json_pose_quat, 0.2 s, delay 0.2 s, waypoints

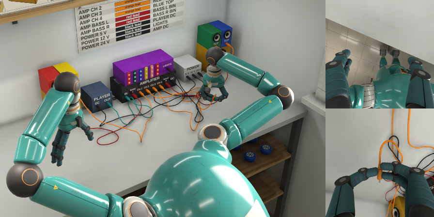R 288 -552 101, 6 -18 -98, 97 26 1, 3, tips 0 -11 129, 12 9 130, -12 10 131. L 372 167 258, 0 0 -100, 0 -100 0, 126, tips 0 75 145, 12 -74 147, -12 -74 147. Base. Camera -557 988 1231, 48 -67 -56, -81 -59 2
{"right": {"position": [0.288, -0.552, 0.101], "rotation": [0.078, 0.607, 0.789, -0.054], "gripper": 0.003, "thumb": [0.000, -0.011, 0.129], "index": [0.012, 0.009, 0.130], "middle": [-0.012, 0.010, 0.131]}, "left": {"position": [0.372, 0.167, 0.258], "rotation": [0.000, -1.000, 0.000, 0.000], "gripper": 0.126, "thumb": [0.000, 0.075, 0.145], "index": [0.012, -0.074, 0.147], "middle": [-0.012, -0.074, 0.147]}, "base": [0.000, 0.000, 0.000]}

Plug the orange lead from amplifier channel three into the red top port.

{"right": {"position": [0.292, -0.504, 0.106], "rotation": [0.076, 0.560, 0.824, -0.043], "gripper": 0.000, "thumb": [0.000, 0.002, 0.121], "index": [0.012, -0.001, 0.124], "middle": [-0.012, -0.002, 0.125]}, "left": {"position": [0.372, 0.166, 0.258]}}
